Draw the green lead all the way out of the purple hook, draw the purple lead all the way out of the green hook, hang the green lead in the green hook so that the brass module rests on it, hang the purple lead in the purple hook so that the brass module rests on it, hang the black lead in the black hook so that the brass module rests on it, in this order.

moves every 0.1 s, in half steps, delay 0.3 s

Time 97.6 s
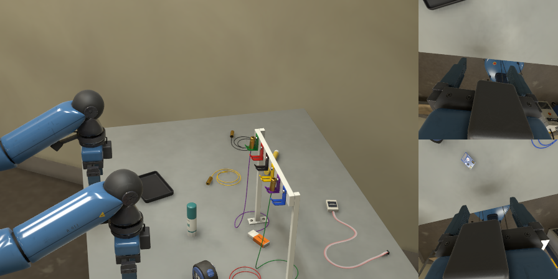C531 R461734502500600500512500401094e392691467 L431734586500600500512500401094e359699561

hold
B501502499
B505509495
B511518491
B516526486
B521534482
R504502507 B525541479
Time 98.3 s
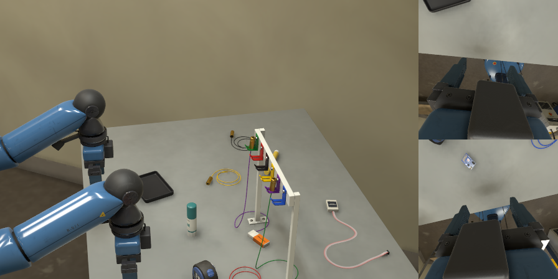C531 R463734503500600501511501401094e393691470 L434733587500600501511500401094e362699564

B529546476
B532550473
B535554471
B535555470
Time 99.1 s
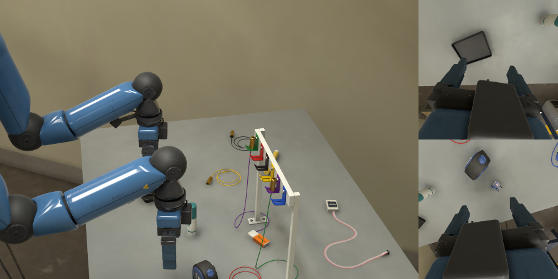C531 R486734526500600500495500400094e411691503 L470734614500600500495500400094e395699601

B529546475
B525540478
B521533482
B516525487
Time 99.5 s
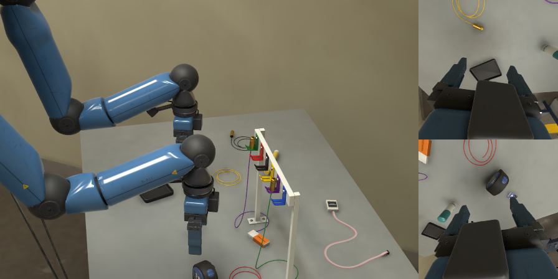C531 R500734537500600500487500401094e423691520 L492734626500600500487500401094e415699619

B510518491
B505509495
hold
hold
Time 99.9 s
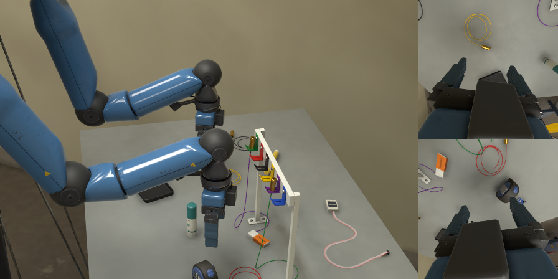C531 R508734542500600500483500402094e430691528 L503735631499600500483500402094e427699627

hold
hold
hold
hold
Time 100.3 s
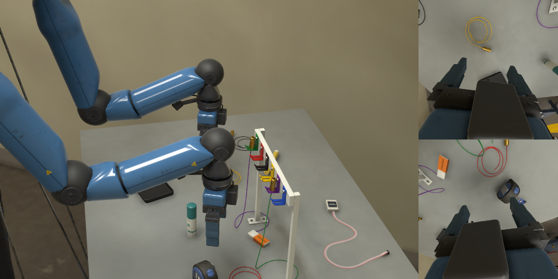C531 R507734541500600500482500402094e430691528 L503734630500600500482500402094e427699628

hold
hold
hold
R499498498501500498497 L499498498501500498487
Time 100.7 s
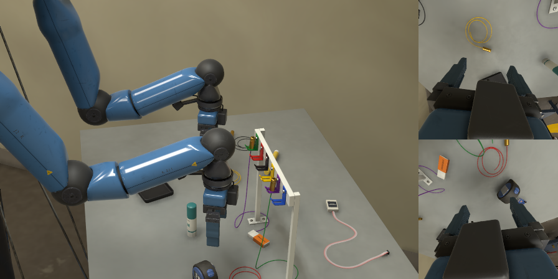C531 R508734542500600500482500402094e430691528 L504734631500600500482500402094e427699628

R504494493500498494500 L499494487504500495500
R511488484500496485489 L501490473507498490460
R517478469501494475500 L501482451512496480460
R521468456502492465481 L499472429516496473460
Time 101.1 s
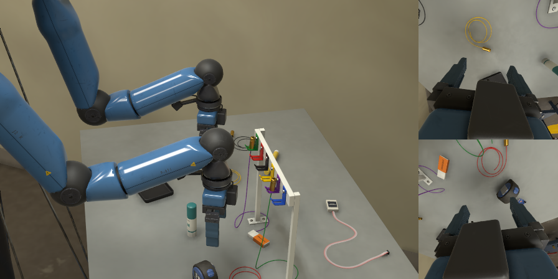C531 R508734541502600500483500401094e429691528 L503734629502600501482501402094e426700627

R526460445502490457500 L501464409516496465460
R527458441500488454491 L505460393516494457460
R529456442499488452500 L511458389511494453500
R530454444499488452491 L517456388507494454500
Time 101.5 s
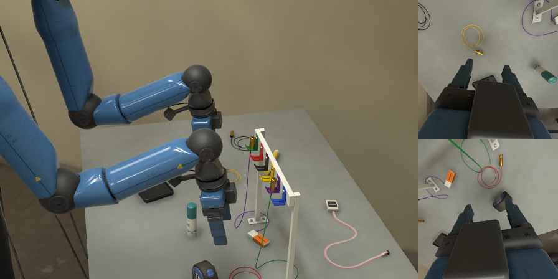C531 R513727532527596502490505401074e421695524 L504728615521597512487515402054e419701624

R530452446501490452500 L523456388501494452500
R530452446501490452491 L526456387497494453500
R528452444501488452500 L530456388495492453500
R526450443501488451491 L533456389493492452500
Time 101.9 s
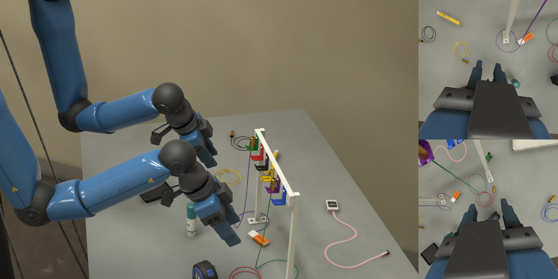C531 R519717520559581506501507400056e410699520 L507718590553583520500524403029e416701620

R526450445501488451500 L540456389490492454500
R523450446501488452493 L544454390490494456500
R522454450500490456500 L549454393490496456500
R519460455500492463497 L552458398491496458500
